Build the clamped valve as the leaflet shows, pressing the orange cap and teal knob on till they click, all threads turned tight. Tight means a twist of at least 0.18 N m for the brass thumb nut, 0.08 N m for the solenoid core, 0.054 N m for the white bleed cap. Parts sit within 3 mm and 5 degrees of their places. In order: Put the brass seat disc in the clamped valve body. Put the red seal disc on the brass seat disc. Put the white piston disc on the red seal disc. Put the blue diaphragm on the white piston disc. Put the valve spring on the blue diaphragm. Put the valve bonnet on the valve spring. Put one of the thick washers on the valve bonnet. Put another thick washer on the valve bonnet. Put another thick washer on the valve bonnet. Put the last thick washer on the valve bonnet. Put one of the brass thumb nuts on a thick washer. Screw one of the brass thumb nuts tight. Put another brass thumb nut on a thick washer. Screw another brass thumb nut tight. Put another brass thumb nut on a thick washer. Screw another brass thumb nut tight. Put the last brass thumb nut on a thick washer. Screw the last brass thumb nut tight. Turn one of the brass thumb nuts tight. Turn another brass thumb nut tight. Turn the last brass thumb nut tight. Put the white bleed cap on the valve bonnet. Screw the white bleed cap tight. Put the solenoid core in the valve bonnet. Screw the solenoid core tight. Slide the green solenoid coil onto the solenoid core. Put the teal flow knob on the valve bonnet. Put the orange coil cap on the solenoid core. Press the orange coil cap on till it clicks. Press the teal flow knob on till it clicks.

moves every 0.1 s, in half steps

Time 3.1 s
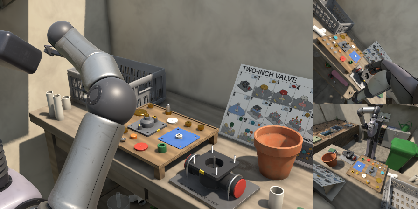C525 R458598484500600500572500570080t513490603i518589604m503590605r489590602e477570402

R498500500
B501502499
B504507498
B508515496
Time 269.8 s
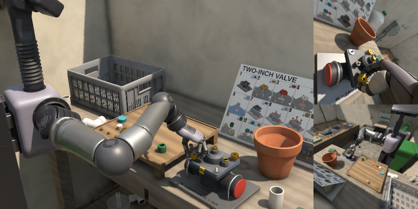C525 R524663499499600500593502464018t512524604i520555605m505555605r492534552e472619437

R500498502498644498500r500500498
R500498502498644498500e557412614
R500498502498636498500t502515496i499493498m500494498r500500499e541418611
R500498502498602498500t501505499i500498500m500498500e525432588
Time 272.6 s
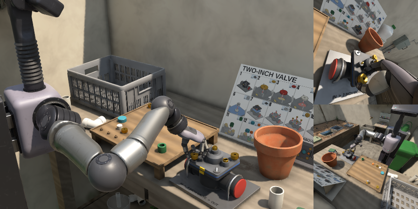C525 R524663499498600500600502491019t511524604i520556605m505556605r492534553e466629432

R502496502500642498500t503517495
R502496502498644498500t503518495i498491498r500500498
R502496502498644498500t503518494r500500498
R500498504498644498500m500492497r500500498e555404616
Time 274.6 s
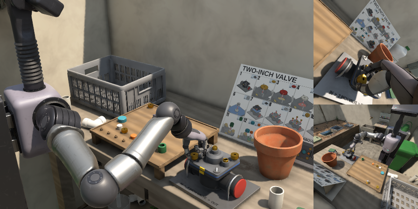C525 R524662499500600500590500545022t513522605i520556605m505558605r492534556e460639430

R500500502498572500500t500509498i499497499m500494499r500500498
R500500504498612500500t501517495i499493498m499491497
R500500504500630500500t502519494i499491498m499491497r500500497
R500498502500638498500t502519494i499490498m500490497
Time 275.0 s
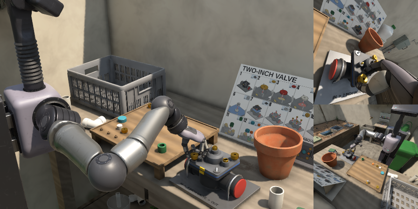C525 R524663499498600500600502491018t512524604i520555605m505556605r492534553e466629432

R502498502500642498500i499491497r500500498
R502498500498644498500r500500498
R500498502498644498500r500500498
R500500502498644498500e557412616
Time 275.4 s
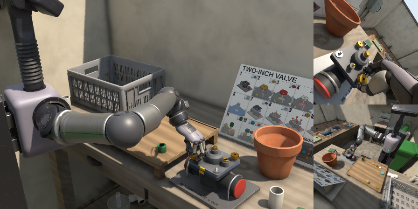C525 R524663499499600500566501425018t512524604i520554605m506555605r492534551e477608446

R500500502498636498500t502515496i499494499m499493498r500500499e541416615
R500498502498602498500t501505499i499498500m500498499e523430592
R500498502498556498500t500499500i500501500m500501500r500500501
R500498502500486498500t500498500i500502500m500502500e486470505
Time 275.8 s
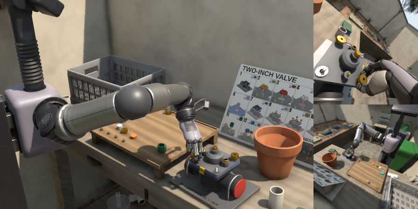C525 R524663499499600500521500402021t511522604i520555605m506557605r492534551e482597461

R498498500500424498500t501497500i500503500m500503500
R498498500500382500500t501497500i500503500e459524413
R496498500500364500500i500501500
R496498504500358500500e448620371
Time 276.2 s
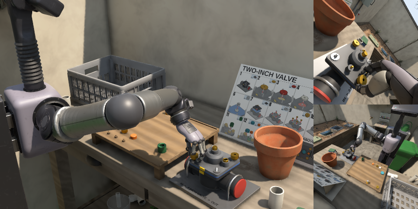C525 R524663498499600500571501429027t512519605i520558605m506559605r492534551e477598451

R496500506502358498500e441672376
R496498508500358498500
R498496502500358496500i500501500r500500502e427686421
R498498500500358496500r500500503
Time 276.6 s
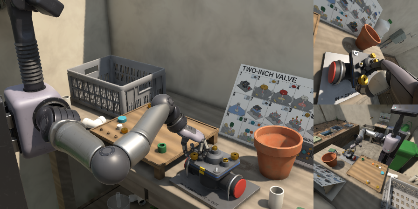C525 R524663500498600501600502498027t512519604i520558605m506559605r492534552e468625434

R500498494498366496500t501505500i499496500m500495500r500500504
R502498492498404494500
R502498496500452496500t501505500i500495500m500495500
R500498500500518498500t500504499i500499500m499498499
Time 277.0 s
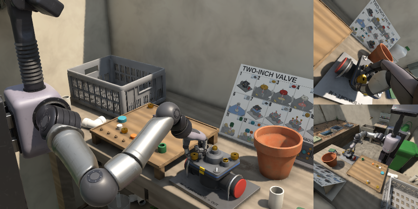C525 R524663499500600500589500545021t513522605i520555606m506556606r492534556e460638430

R498500502500574500500t500511497i499496499m499496498r500500498
R498500504498612500500t500518494i498492497m499493496
R500500502498632500500t501519494m500492497r500500497
R502498502498638498500t502519494i499490497m500490497
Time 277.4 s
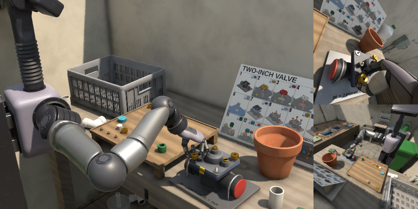C525 R524663499498600500600502491018t512524604i520555605m505556605r492534553e466629432

R502498500500642498500r500500498
R500498500500642498500r500500498
R500498502498644498500r500500498
R500498502498644498500e555402616
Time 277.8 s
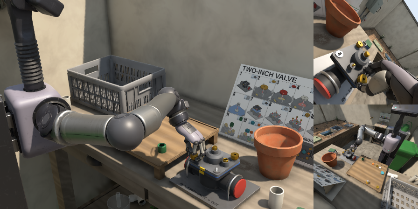C525 R524663499499600501566501425018t512524604i520554605m505555605r492534551e477610445

R500498502498636498500t502515495i499493498m500493497r500500499e541406619
R498498502498602498500t501505499i500498499m500498499e523426592
R498498502498556498500t500499500i500501500m500501500r500500501e506446558
R498498502500486498500t500498500i500502500m500502500
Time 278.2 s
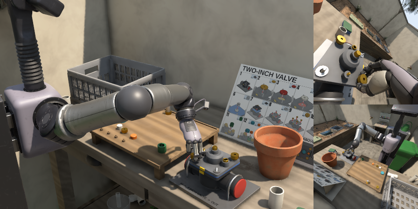C525 R524663499499600500522500402020t512523604i521555605m505556605r492534550e482597461

R498498500500424498500t501497500i500503500m500503500
R498498500500382500500t501497500i500503500
R496498500500364500500
R496498504500358500500e445614374
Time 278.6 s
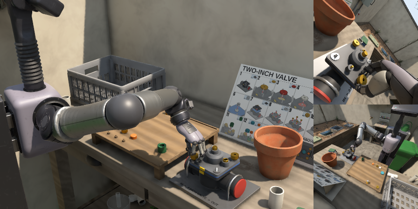C525 R524663498499600500571501429027t512519604i521558605m505559605r492534551e477598451

R496498508502358498500e441676374
R498498506500358498500r500500501e436704394
R500496500500360496500i499501500r500500502e428690424
R500496496498360496500r500500502
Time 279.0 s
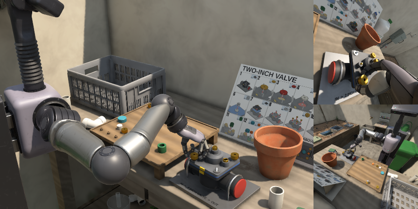C525 R524663500498600501600502498027t512519604i520559605m505559605r492534553e468625434

R500498496498366496500r500500502
R500498496500400494500m500501500
hold
Rr500500501
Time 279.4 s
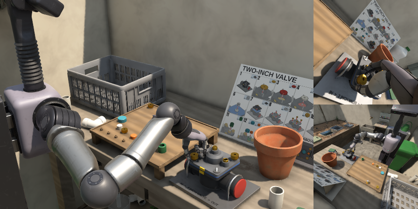C525 R524663499500600500588500547028t512519604i520559605m505559605r492534554e460639430

hold
Rr500500501
hold
Rt500504500i500497500m500496500
Rt500505500i500496500m500495500
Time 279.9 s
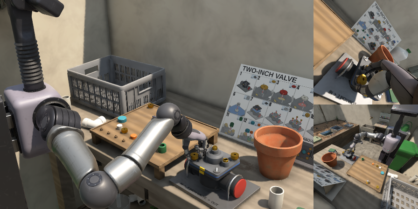C525 R524663499500600501587500549024t512521604i520558605m505558605r492534555e460640430

R500500502498510500500i500496500m500495500
R500500502498544502500t500499500i500496500m500496500
R500500502500582502500t501507498i500498499m500497498
R498500502500614502500t502515496i499495498m500494497r500500498
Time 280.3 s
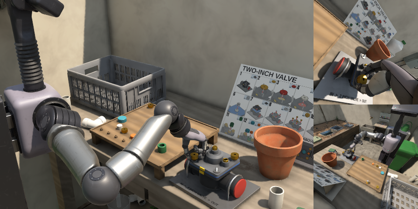C525 R524663499499600500597501526020t512522604i520555605m506555605r492534555e462637430

R498498502500630500500t502520494i499493498m499491496
R500498502500638498500r500500497
R500498502498642498500i499491498m499490496
R502498502498644496500r500500498e574374599
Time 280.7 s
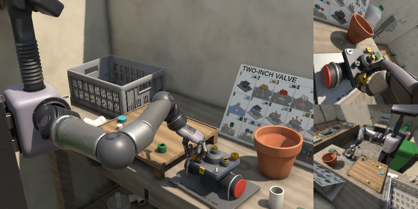C525 R524663499498600500593502464018t512524604i520555605m505555605r492534552e471618437

R500498502498644498500t502518494r500500498
R500498504498644498500m500491497r500500498e557412616
R500498504498636498500t502514496i499494499m500493498e541414615
R500498502498602498500t501505499i500498499m500498499r500500501e523428592
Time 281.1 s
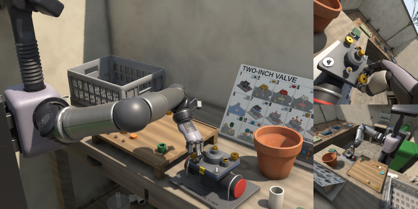C525 R524663499499600500535501406018t512524604i520555605m505555605r492534550e481602455

R500496502498556498500t500499500i500501500m500501500e507448556
R500498502500486498500t500498500i500502500m500502500e486468505
R498498500502424498500t501497500i500503500m500502500
R498498500502384500500e459526411
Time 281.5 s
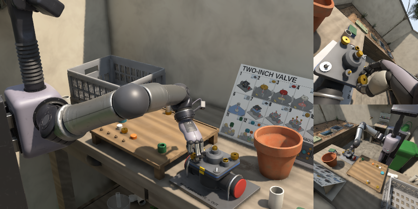C525 R525663499500600500541500409024t512521604i521557605m505558605r492534551e480596459

R496498500500364500500t501498500
R496498504500358498500e447616375
R496498508500356498500e441674374
R496498506500358498500
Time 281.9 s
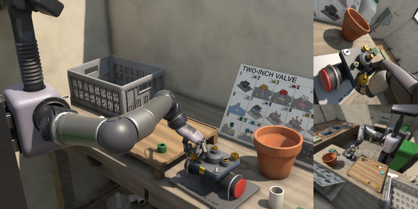C525 R524663499498600501592502461026t513519604i521558605m505558605r492534551e473609441

R498496500500360496500m500501500r500500502e425690419
R500498496498360496500
R500498494498366494500t500504500i499497500m500496500r500500504
R502498494498402494500t500505500i499496500m501500500
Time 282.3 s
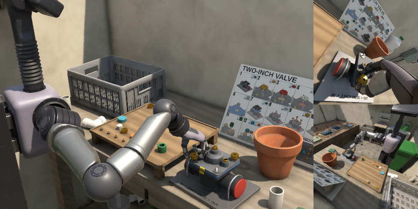C525 R524663499499600500594501533023t513521604i520557605m505557605r492534555e463635431

R502498498500452496500
R500498502500518498500t500501500i500501500m500499500
R498498504500574500500t500507498i500498499m500495499r500500499
R498500504500612502500t500513496i499495498m499492497r500500497
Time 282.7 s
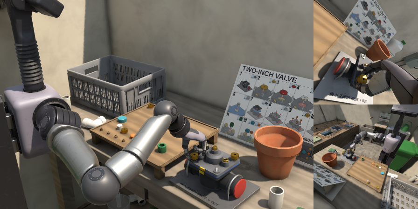C525 R524663499499600500594501533021t513522604i520556605m505556605r492534556e461637430

R500500502500630500500t502517495i499492498m500491497
R500498502498638498500t502513496i499494498m500493497
R502498502498642498500t503515495i499493498m500492497r500500498
R502498502498644498500t503517495i499492498m499491497r500500498
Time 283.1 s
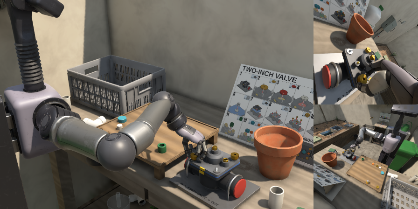C525 R524663499498600500589502455018t512524604i520555604m506555605r492534552e472618437

R500498502498644498500r500500498
R500498502498642498500r500500498e555408614
R500498502498636498500t502513496i499495499m500494498e541414613
R500498502498602498500t501505499i500498499m500498499r500500501e523430588
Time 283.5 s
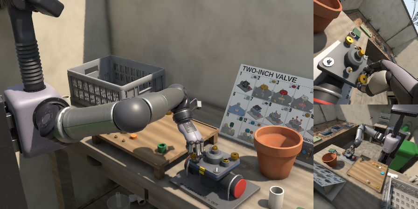C525 R524663499499600500535501406018t512524604i520555605m505555605r492534550e481602454

R500498502498556498500t500499500i500501500m500501500e507448556
R500498502500486498500t500498500i500502500m500502500
R498498500500424498500t501497500i500503500m500502500
R496498500502384500500i500502500
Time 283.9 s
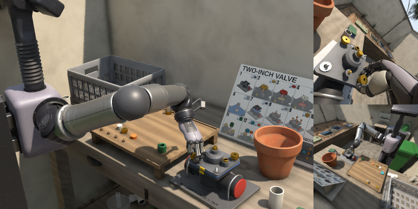C525 R525663499500600500541500409024t512521604i520557605m505558605r492534552e481596459

R496498500500364500500i499500500
R496498504500358500500i500499500e445614374
R496498508500356498500e441672376
R498498506500358498500t499501500e432700394
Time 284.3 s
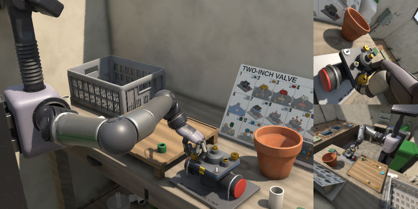C525 R524663499498600501592502461025t513520604i520557605m505558605r492534552e473610441

R498496500500360496500t499500500i500501500m500501500r500500501e428690426
R500496498500360496500
R498498498500366496500t500503500i500498501m500496500r500500504e438608468
R502498496500402494500t500504500
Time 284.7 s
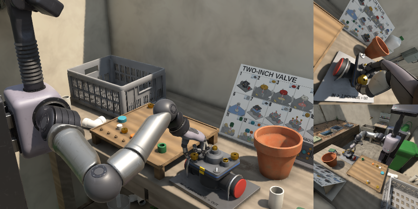C525 R524663499498600500594502533023t512521604i520557605m505557605r492534554e463636431

R502498498500452496500i500496500m500496500
R500500500498518498500t501500500i500499500m501500500
R498500502498572500500t501508498i499497499m500497499r500500499
R498500502498610500500t501516495i499493498m500494497r500500497
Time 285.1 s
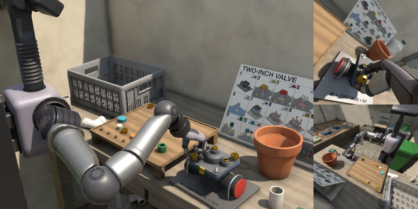C525 R524663499499600500594501533021t513522604i520555605m505556605r492534555e461636430

R500500502500630500500t501520494i498491497m500491496
R500498502500640498500t502518494
R500498502500644498500i498490497m500490496r500500498
R500498502498644498500r500500498e576380599
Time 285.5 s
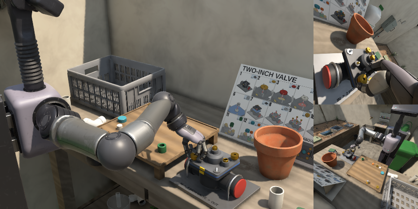C525 R524663499498600501589502455018t512524604i520555605m506555605r492534552e472618437

R500498502498644498500r500500498
R500498502498642498500t503518494m499491497r500500498e557414614
R500498502498636498500t502514496i499493498m499493498e541414613
R498498502498602498500t501505499i500498499m500498499r500500501e523428590
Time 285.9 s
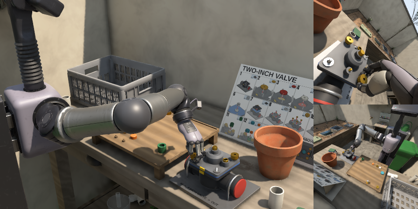C525 R524663499499600500535501406018t512524604i520554605m505555605r492534550e481603454

R498496502498556498500t500499500i500501500m501501500e507446556
R498498502500486498500t500498500i500502500m501502500
R498498500500424498500t500497500i500503500m500502500
R498498500500382500500
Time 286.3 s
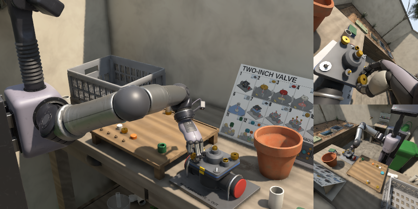C525 R524663499500600500541500409024t512521604i520557605m506558605r492534551e481597459

R496498500500364500500m500501500
R496498504500358500500e443614374
R496498508502358498500t501500500e439670376
R498498506500358498500e432698396
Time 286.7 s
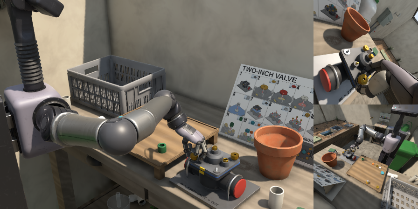C525 R524663499498600501592502461026t512520604i521558605m506559605r492534551e473610441

R500496500500360496500i499501500r500500502e426686423
R500498498498358496500
R500498496498366496500m500501500r500500502
R500498496500400494500
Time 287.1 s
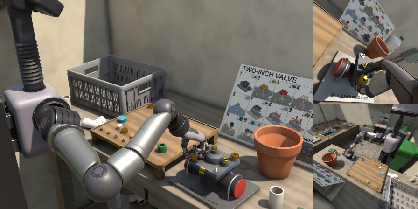C525 R524663499498600500594502533026t512520604i520559605m506559605r492534553e463635431

Rm499501500
Rr500500501
hold
Rt500499500r500500501
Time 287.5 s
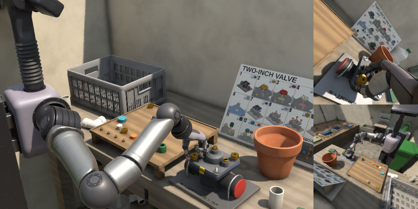C525 R524663499500600501587499549027t512519604i520559605m505559605r492534555e460640430

Rr500500501
Rt500503500i500497500m500496500
Rt500504500i500496500
R500500502498510502500m500495500
R500500502498544502500t500499500i500496500
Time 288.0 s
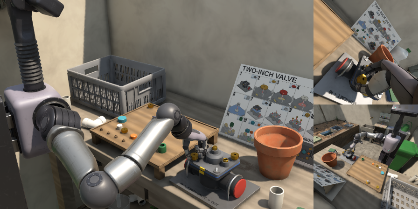C525 R524663499500600500588500547022t512521604i520556605m505556605r492534555e460640430

R500500502498582502500t501506499i500498500m500498499
R498500504500614500500t502514497i499495499m500495498r500500498
R498498502500632498500t502520494i499493497m500492496
R500498502500638498500t502517494i499492497r500500497
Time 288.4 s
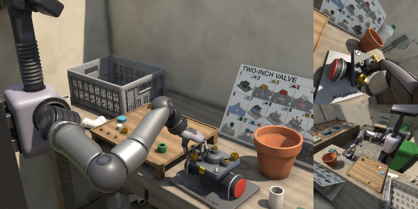C525 R524663499498600500600502491018t512524604i520555605m505555605r492534553e466629432

R500498502500642498500t503518494i499490497m500490496
R502498502498644498500r500500498e574374599
R502498502498644498500r500500498
R500498504498642498500r500500498e557412616
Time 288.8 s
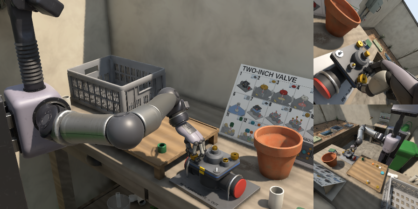C525 R524663499498600500566501425018t512524604i520554605m506554604r492534551e477609446

R500498504498636498500t502514496i499494498m499493498e541414615
R500496504498602498500t501505499i500498499m500498499r500500501e523428592
R500496504498558498500t500499500i500501500m500501500e507448556
R500496502500486498500t500498500i500502500m500502500e488468505
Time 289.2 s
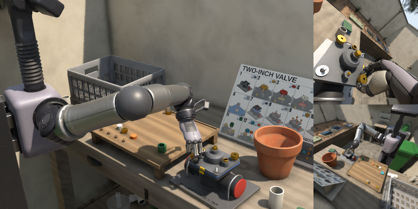C525 R524663499499600500521500402021t511523604i521556605m505557605r492534551e482597461

R498498500502424498500t501497500i500503500m500502500
R498498500502382498500e459528413
R496498500500364500500i500501500
R496498504500358498500t500499500e446618372
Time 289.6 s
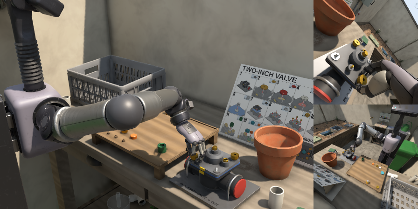C525 R524663499499600501564501423025t512520604i521558605m505558605r492534551e477599451

R496498506500358498500e441672376
R498498506500358498500
R498498500500360496500i500501500r500500502e425694421
R500498498498358496500
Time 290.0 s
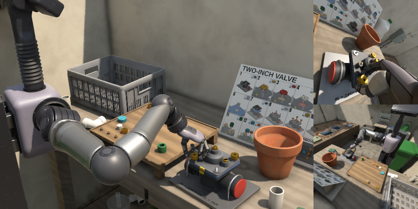C525 R524663500498600501600502498026t512520604i520558605m505558605r492534552e468625434

R498498496498366496500t500503500i499497500m500496500r500500504
R500498496498402496500t500504500m500501500e461558484
R502498498500452496500m500501500
R500500500500518498500t500501500
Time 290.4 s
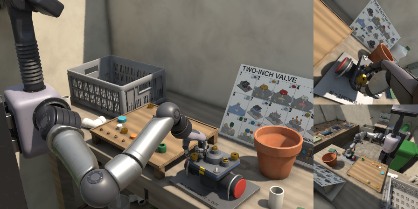C525 R524663499499600500589500545023t513522604i520556605m505558605r492534556e460638430

R500500502500574500500t500505499m500496499r500500499
R500500502500612500500t501512497i500495499m500492498r500500497
R500500502500630500500t501516495i499493498m500491497
R500498502498638498500t502513496m500494498
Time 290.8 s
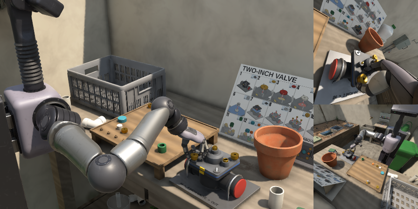C525 R524663499498600500600502491019t512524604i520555605m506556605r492534553e466629432

R500498502498642498500t502514496i499493498m499493498r500500498
R502498502498644498500t503516495i499492498m499492497r500500498
R502498502498644498500r500500498
R500498502498644498500t503518494i499491497m500491497r500500498e557408614
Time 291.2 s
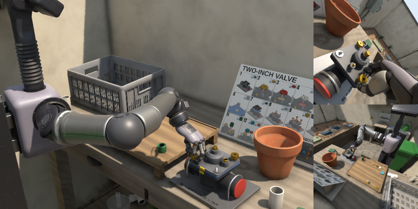C525 R524663499499600500566501425018t512524604i520555605m505555604r492534551e477609446

R500498504498636498500t502514496i499494498m500494498e541414613
R500498502498602498500t501505499i500498500m500498500r500500501e525430590
R500498502498556498500t500499500i500501500m500501500e507448556
R500498502500486498500t500498500i500502500m500502500
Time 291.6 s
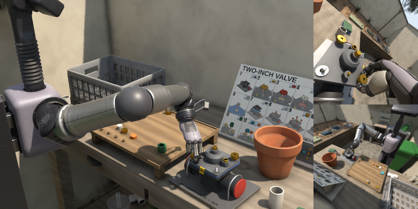C525 R524663499500600500521500402021t511522604i520556605m505556605r492534551e482598460

R498498500500424498500t501498500i500503500m500502500
R498498500502382500500i500502500
R496498500500364500500
R496498504500358500500e445612376
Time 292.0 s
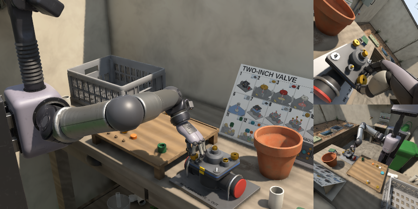C525 R524663498499600500571501429025t513520604i520558605m505558605r492534552e477599451

R496498508500358498500e441672376
R498498506500358498500e432698396
R498498498500360496500t499500500r500500501
R500496496500360496500e425652447
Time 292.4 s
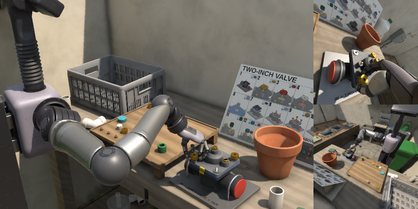C525 R524663499498600501600502498024t512520604i520558605m505558605r492534552e468625434

R498496498500366496500t500503500i500497500m500496500r500500504
R500498498500402496500t501504500m501500500e459552482
R502498498500452496500i500496500
R500500500498518498500t500502500i499500500m500498499
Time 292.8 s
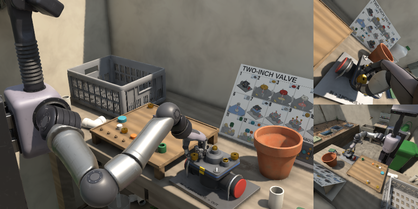C525 R524663499499600501590500545022t513522604i521556605m506557605r492534556e460638430

R500500502498572500500t500509498i499497499m499495498r500500498
R500500504498610500500t500510497i499496499m499494498
R500500502500630500500t500508498m500496499r500500497
R500498502500640498500t501510497m500495499
